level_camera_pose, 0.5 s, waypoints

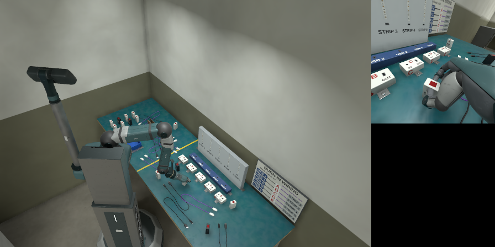R 18 1571 1208, 26 87 42, 86 0 -52, 11, tips 18 27 107, 18 60 108, 6 45 63. Base. Camera 1617, 1 65 76, 100 -1 0
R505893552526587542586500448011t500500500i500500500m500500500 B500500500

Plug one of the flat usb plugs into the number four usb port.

R501892553526587543586500448007t498501499i501496498m500499501
